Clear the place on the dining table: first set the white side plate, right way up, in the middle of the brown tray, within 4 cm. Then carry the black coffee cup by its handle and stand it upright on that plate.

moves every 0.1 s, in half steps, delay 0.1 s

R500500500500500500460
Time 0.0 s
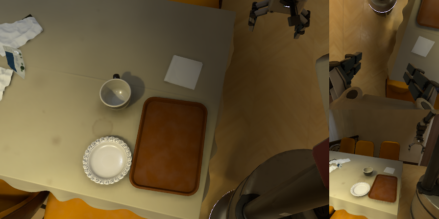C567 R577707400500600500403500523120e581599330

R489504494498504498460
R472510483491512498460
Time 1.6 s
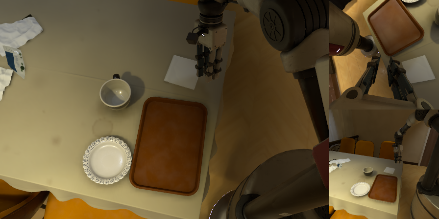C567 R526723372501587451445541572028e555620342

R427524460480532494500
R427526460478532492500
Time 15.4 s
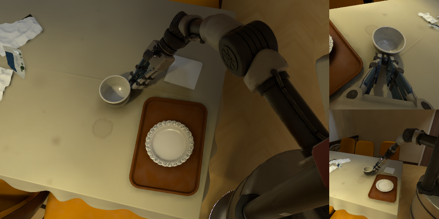C567 R471754383438571466452500588019e542656349

R498478500
R500472500
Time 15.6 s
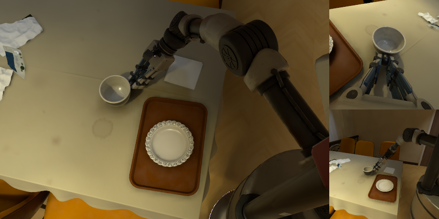C567 R471753383438571467452500588019e542655349

R500470500
R500474500
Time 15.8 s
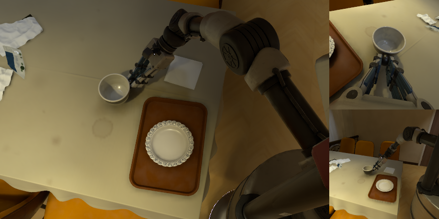C567 R471751383438571467452500588019e542653349

R500484500
hold
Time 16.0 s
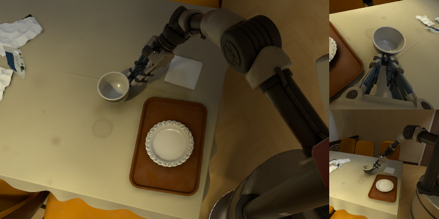C567 R471748383438571467452500588019e542651348

hold
hold
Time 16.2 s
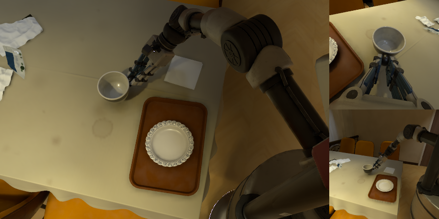C567 R471747383438571467452500588019e542650348

R511486492498494500500
R520474480498486500500
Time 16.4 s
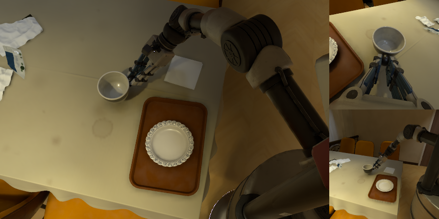C567 R471747383438571466452500588019e542650348

R538472464500478502500
R553478449500470502500
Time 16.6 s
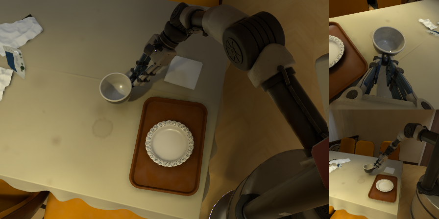C567 R473744380440571462447500585019e543648348

R565484438498466500500
R572488433498462500500
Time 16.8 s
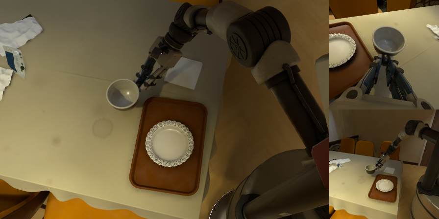C567 R480742374445571456437499578019e544644348

R573492428498460500500
R575496428498460500500
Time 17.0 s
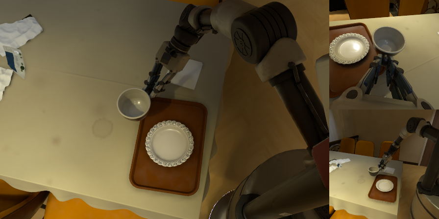C567 R487741367451571449427499568019e546639347

R575504428498460500500
R572512433498462500500
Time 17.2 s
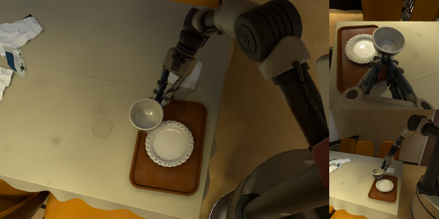C567 R495741359459571442418499557019e547636346

R558530445498470500500
R541544461498478500500
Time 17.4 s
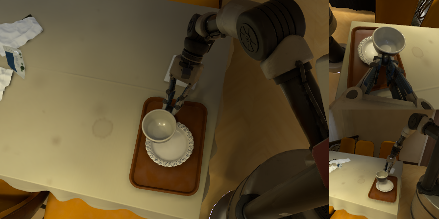C567 R502742352467571437411499546019e547634346

R524550479
R509540492500496500500
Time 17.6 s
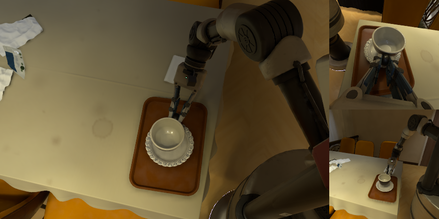C567 R506748349471570435408500540019e547636346

R502524500
hold
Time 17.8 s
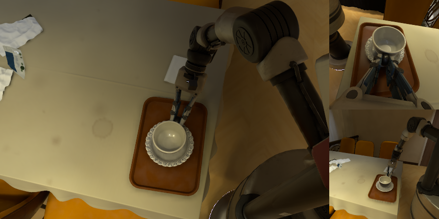C567 R506752348472571435408500540019e546639347

hold
R500498500
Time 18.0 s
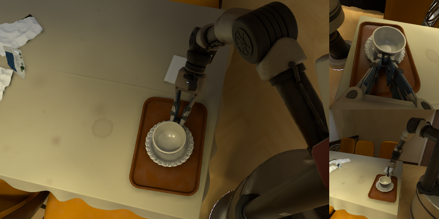C567 R506752348472571435408500539019e546640348

R500500500500500500540
R500500500500500500540
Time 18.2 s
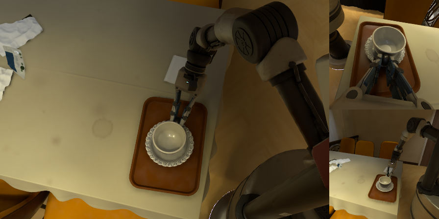C567 R506752348472571435408500540019e546640348

R500500502500500500540
R500500502500500500540
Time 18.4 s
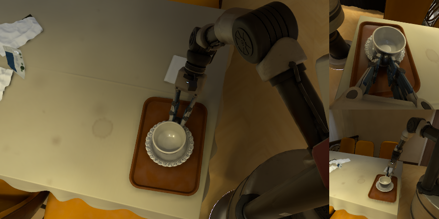C567 R506752348472571435408500540030e546640348

R500500500500500500540
R500500500500500500540
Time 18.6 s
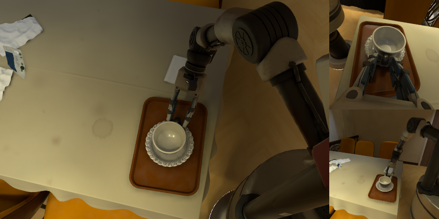C567 R506752349472571435408500539047e546640348

R500496502500500500540
R506484511500500500540
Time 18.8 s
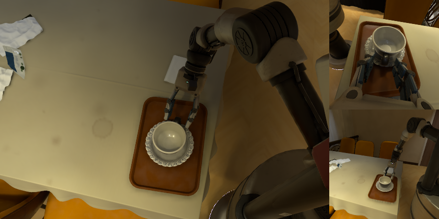C567 R506752348472571435408500539064e546640348

R511466524500500500540
R515444536500500500540
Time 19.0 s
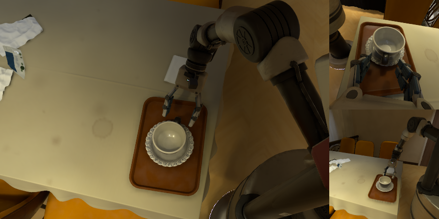C567 R507750350472571435408500539082e547639348

R516426542500500500534
R513414536
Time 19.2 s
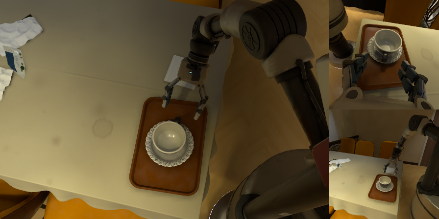C567 R509743354472571435408499540099e549636348

R509412525
R504424511
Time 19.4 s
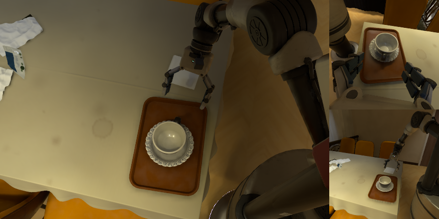C567 R510734358472571436408499540116e551631347

R503442505
R500470502
